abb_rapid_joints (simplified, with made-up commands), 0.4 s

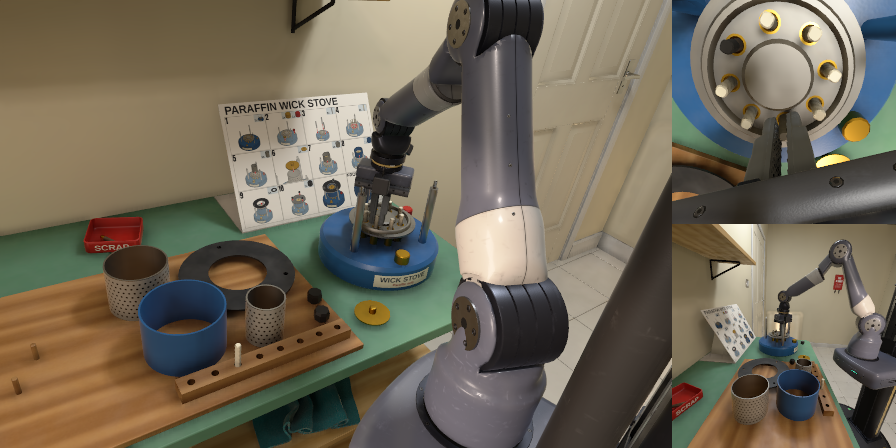R joints 36 38 86 0 56 29, 433 -273 123, 0 0 -100, -91 -41 0, 9. Torso joints 497. Base. Camera -44 524 650, 51 -69 -51, -77 -64 10
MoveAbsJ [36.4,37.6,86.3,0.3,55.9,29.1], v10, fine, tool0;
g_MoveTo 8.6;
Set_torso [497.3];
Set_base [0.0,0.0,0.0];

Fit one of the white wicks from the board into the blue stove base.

MoveAbsJ [36.3,37.9,86.7,0.3,55.2,29.2], v20, fine, tool0;
g_MoveTo 5.8;
